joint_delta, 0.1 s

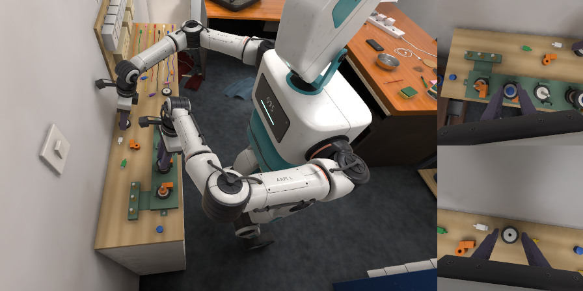R joints 85 44 -92 79 -103 73 -135, 607 -294 847, 25 -3 -97, -13 -99 0, 63. L joints 98 5 -99 90 83 -82 94, 475 -36 899, 26 3 -96, 13 -99 0, 35. Torso joints 327. Base. Camera 460 404 1617, -23 -53 -82, -96 26 10

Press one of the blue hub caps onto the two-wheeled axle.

R490498497497494489501500 L500500500500500500500504 B500500500
